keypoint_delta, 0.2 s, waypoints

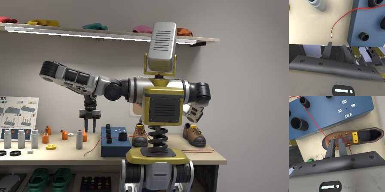R 1 390 1742, -42 91 -2, -5 0 100, 13. L -282 405 1481, 2 100 3, 100 -2 -3, 32. Base. Camera 554, 1 13 99, 100 -6 0

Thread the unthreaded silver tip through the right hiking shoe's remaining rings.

R496500499499500500499500500 L483525485495501499495500490 B500500500
